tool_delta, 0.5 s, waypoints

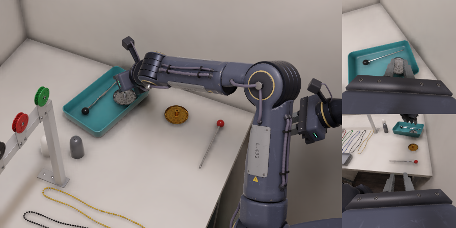R 300 996 843, -75 64 17, 22 0 98, 24. L -80 1053 1052, -36 74 57, 85 0 53, 22. Camera 1137, 3 75 66, 100 -4 0

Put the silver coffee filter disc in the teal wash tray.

R500500500 L528501400
